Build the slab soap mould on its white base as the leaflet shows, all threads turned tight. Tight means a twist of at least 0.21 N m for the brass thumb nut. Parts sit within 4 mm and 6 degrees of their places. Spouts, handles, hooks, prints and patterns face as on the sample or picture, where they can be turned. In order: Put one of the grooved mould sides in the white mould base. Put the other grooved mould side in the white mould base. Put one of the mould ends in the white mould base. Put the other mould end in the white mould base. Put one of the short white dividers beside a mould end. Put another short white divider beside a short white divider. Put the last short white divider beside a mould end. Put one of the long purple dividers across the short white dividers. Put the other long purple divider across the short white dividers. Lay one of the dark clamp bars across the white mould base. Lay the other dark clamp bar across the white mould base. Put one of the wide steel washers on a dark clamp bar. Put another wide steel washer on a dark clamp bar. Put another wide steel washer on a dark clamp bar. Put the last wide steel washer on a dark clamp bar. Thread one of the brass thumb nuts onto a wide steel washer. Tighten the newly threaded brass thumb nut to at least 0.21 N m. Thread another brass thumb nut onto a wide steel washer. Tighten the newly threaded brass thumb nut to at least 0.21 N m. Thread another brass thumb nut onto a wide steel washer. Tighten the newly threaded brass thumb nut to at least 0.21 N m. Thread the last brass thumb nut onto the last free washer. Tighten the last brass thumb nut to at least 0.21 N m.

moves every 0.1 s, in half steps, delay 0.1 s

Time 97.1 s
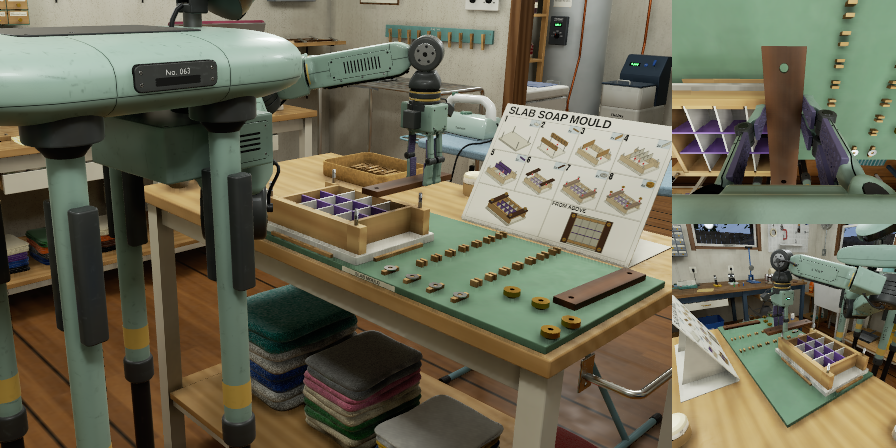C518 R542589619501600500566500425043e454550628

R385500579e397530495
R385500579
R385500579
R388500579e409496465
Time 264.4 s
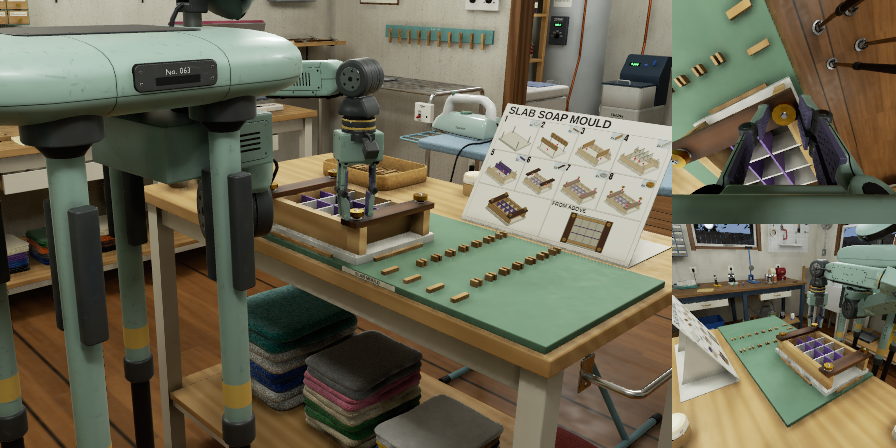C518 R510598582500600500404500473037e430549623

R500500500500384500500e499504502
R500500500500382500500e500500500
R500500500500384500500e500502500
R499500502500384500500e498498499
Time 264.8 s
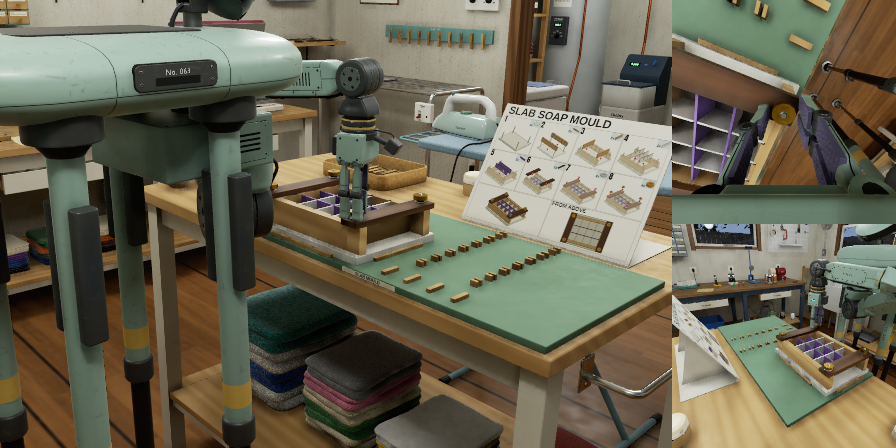C518 R510598582500600500465500406037e430550623

R500500500500384500500e499502502
R500500500500382500500e498494496
R500500500500384500500e499498497
R500500500500382500500e502502501
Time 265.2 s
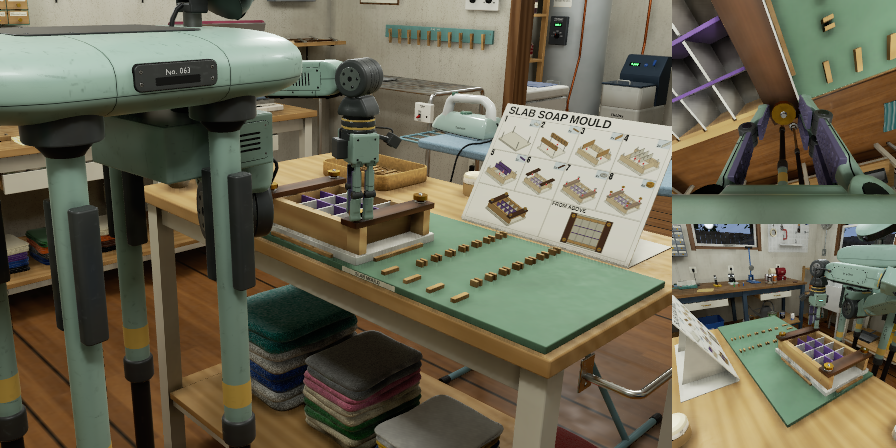C518 R510598582500600500544500410037e430550623

R500500500500386500500e502502501
R500500500500386500500e500500500
R498500499500398500500e504502500
R498500499500420500463e503504502
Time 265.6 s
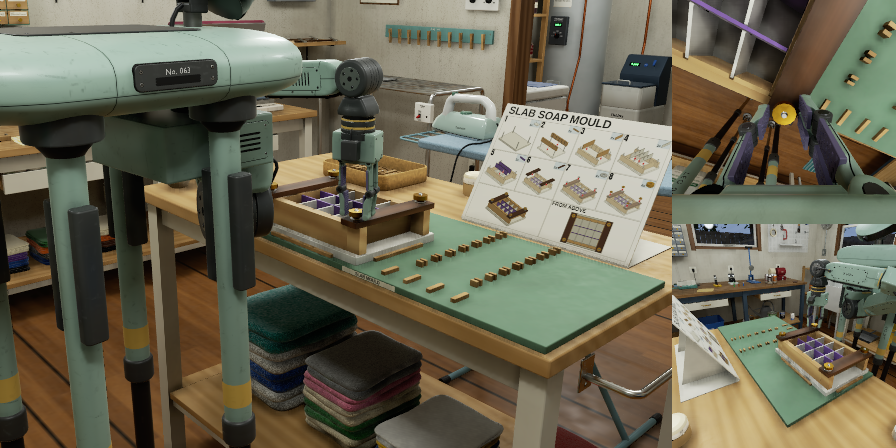C518 R510598582500600500595500469037e430549623

R500500500500454500500
R500500500500490500500
R500500500500528500500
R500500500500556500500
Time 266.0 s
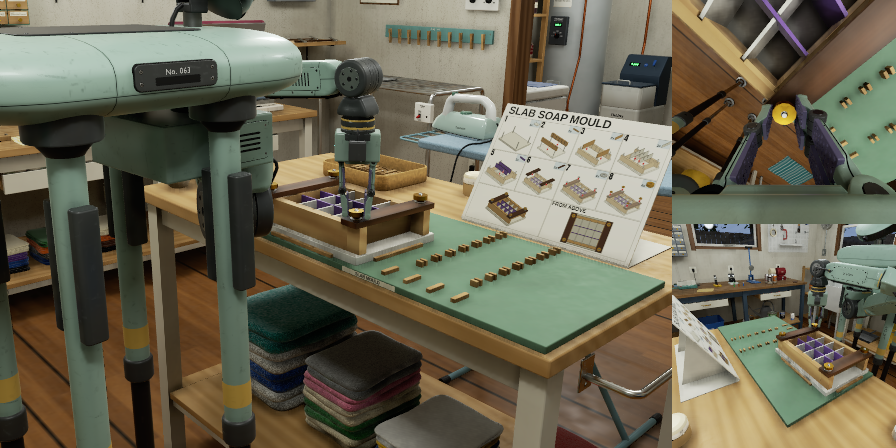C518 R510598582500600500600500494028e430550623

R500500500500584500500
R500500500500602500500e526546526
R500500500500614500500e518526513
R500500500500614500500e504502500
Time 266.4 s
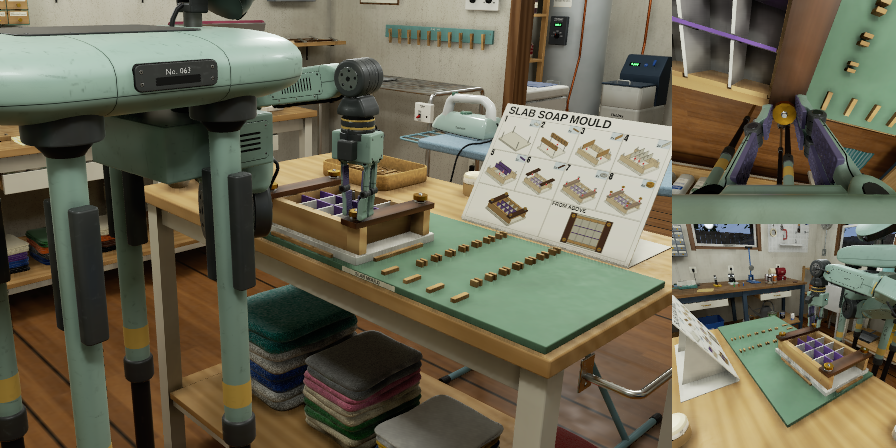C518 R510598582500600500578500437027e434558628

R501500498500614500500e503502502
R501500498500616500500e507508504
R501500498500616500500e505506503
R501500498500614500500e499496497
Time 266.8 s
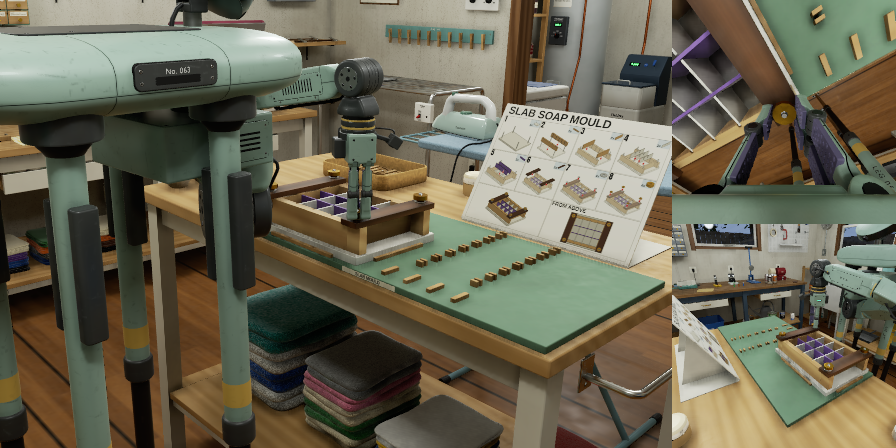C518 R510598582500600500509500400027e436560629

R501500498500616500500e499494497
R501500498500616500500e499492497
R501500498500618500500e503500502
R501500498500614500500e500498500
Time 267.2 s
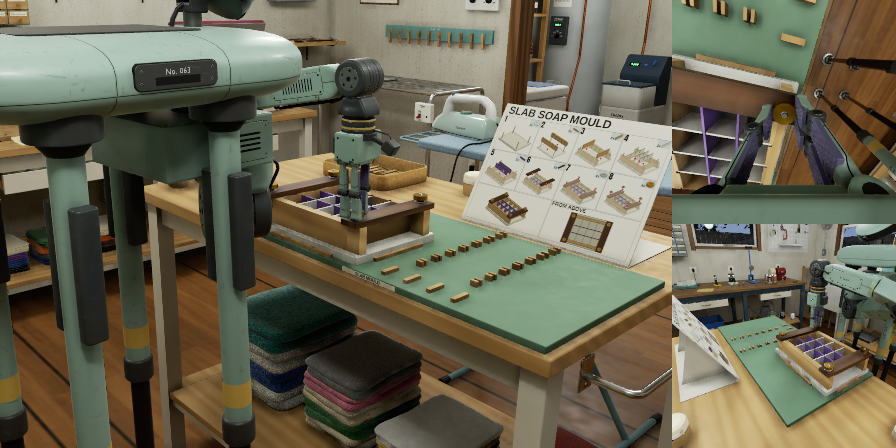C518 R510598582500600500434500425027e435559629

R501500498500614500500e502502501
R501500498500614500500e500500500
R501500498500616500500e503502502
R499500497500616500500e498496499
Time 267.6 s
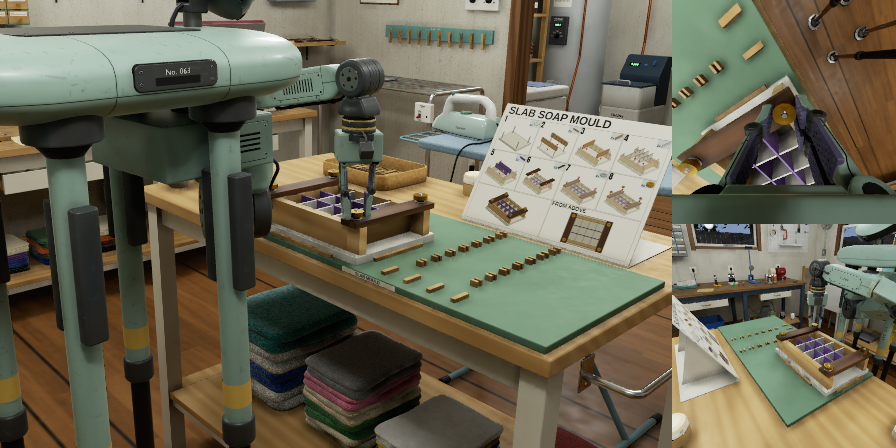C518 R510598582500600500400500496027e436560629

R498500499500614500500e500500500
R498500499500616500500e498500499
R500500500500616500500e502502501
R500500500500614500500e498498499
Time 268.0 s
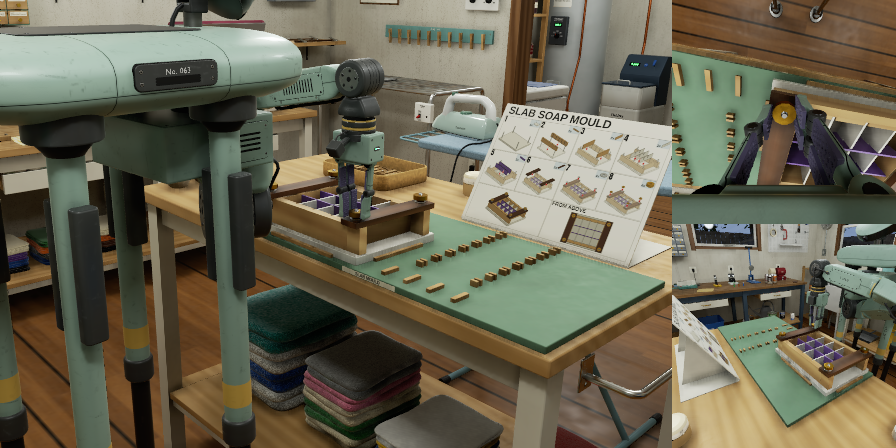C518 R510598582500600500428500569027e436560629

R500500500500598500500e503506502
R500500500500578500500e498498499
R503500499500546500500e497494498
hold
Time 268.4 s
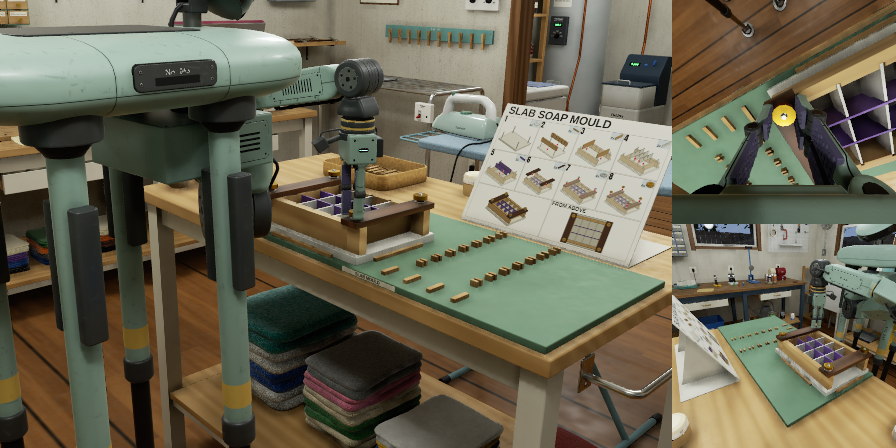C518 R509598582499600500480500598027e436560629

hold
hold
R503500499499504497513
hold
hold
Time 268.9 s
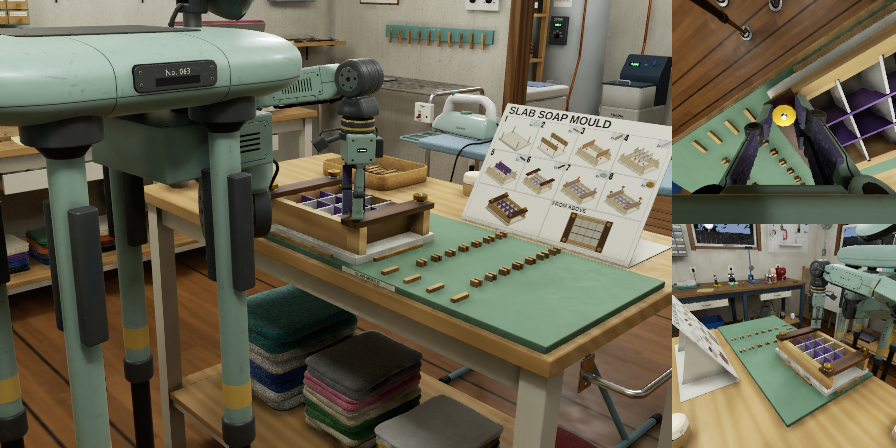C518 R509598582500600500483500599027e435559628

hold
hold
hold
hold
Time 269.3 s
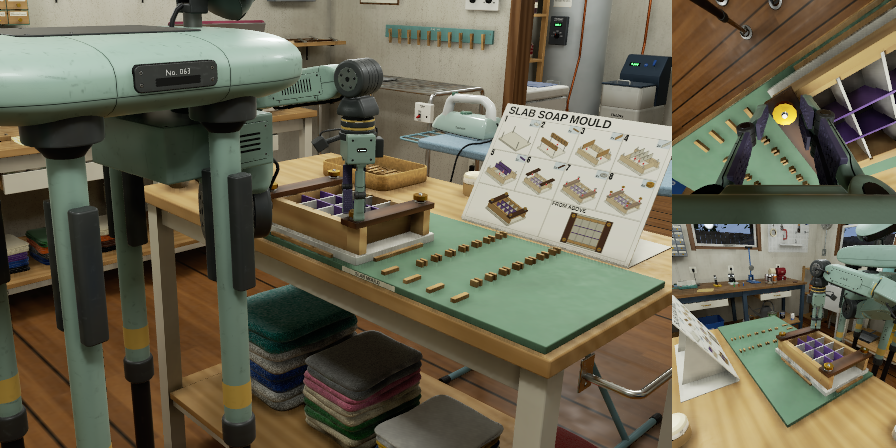C518 R510598582500600500485500599040e435559629

hold
R500492500
R503482499
R513458494
R528434485e538448488
R554418470e567428483
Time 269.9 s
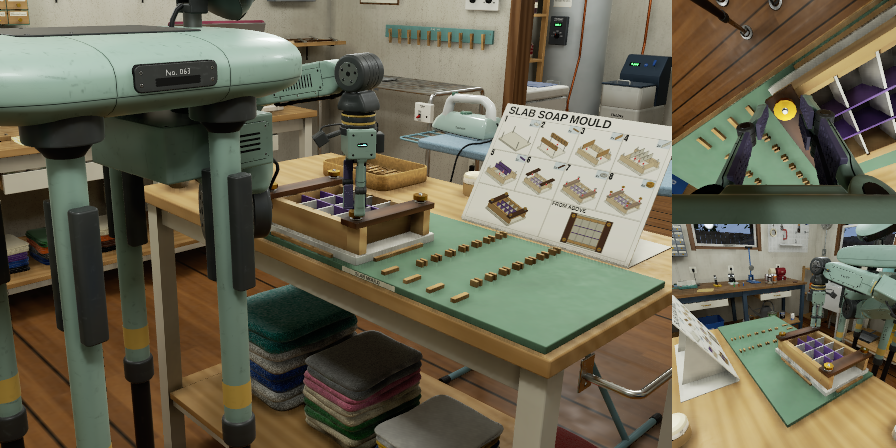C518 R510596582500600500485500599040e436557628

R575416459502500501520e589418475
R584436456e599434474
R580454455500500500500e606470485
R557478469e582498497
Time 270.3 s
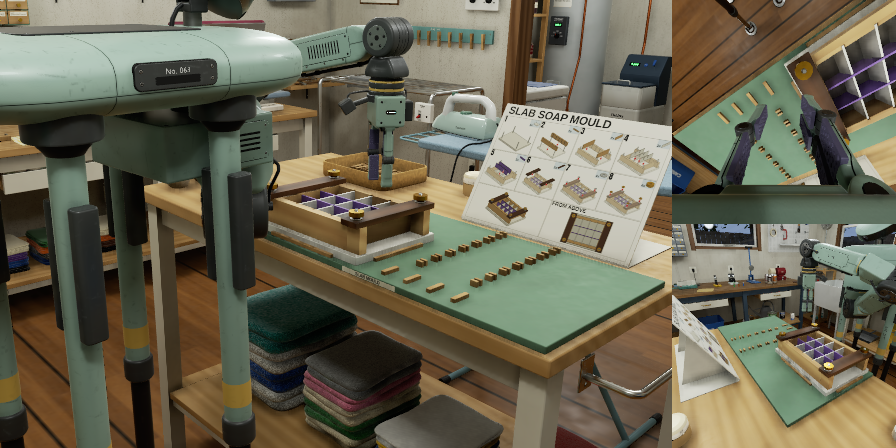C518 R524578575500600501485499599046e453543624

R531494484e542504500
hold
hold
R500502500
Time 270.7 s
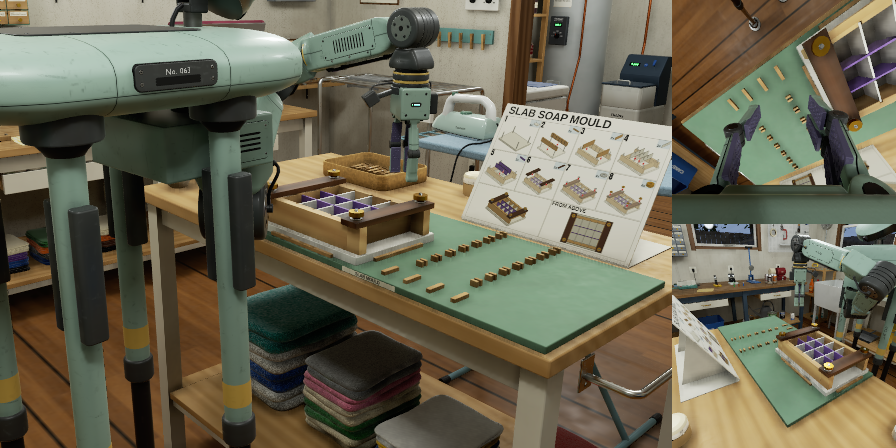C518 R531575570500600500485500599060e464542623

hold
hold
hold
hold
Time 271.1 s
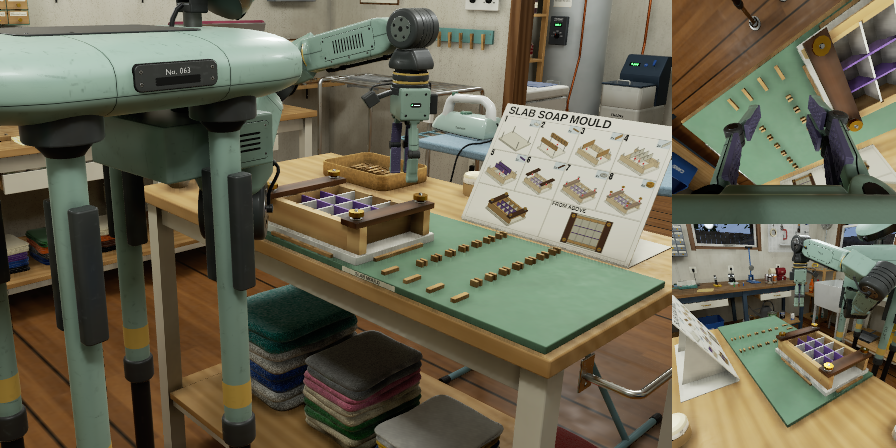C518 R532576570500600500485500599060e464542623

hold
hold
hold
hold
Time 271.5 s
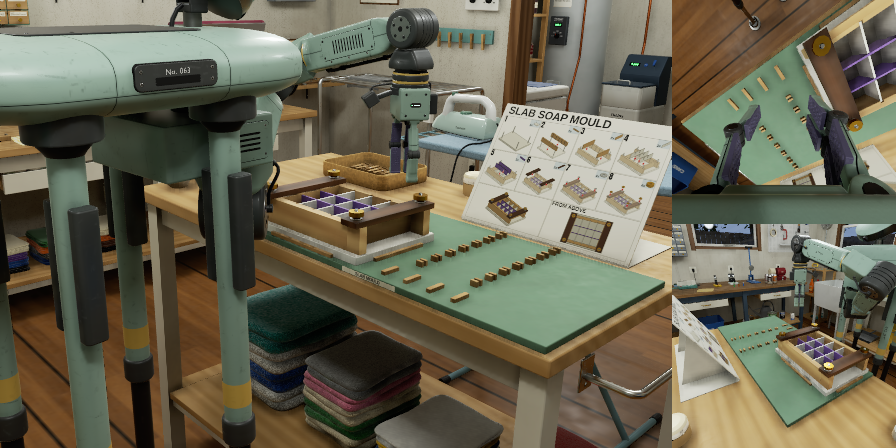C518 R532576570500600500485500599060e464542623

hold
hold
hold
hold
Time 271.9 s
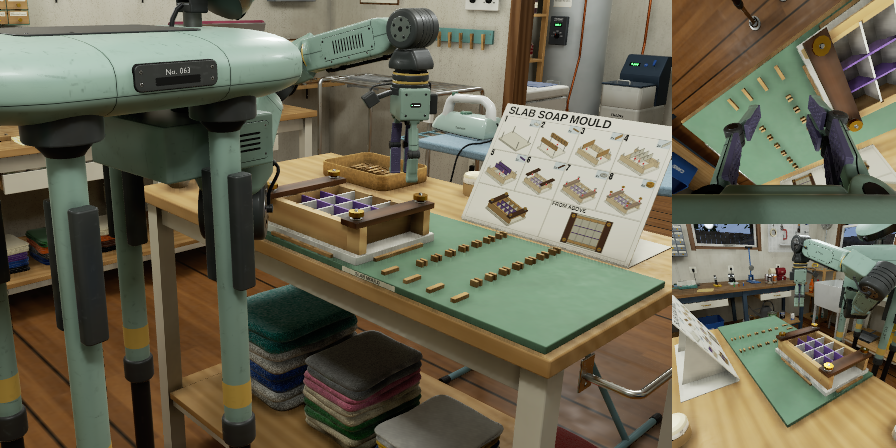C518 R532576570500600500485500599060e464542623

done
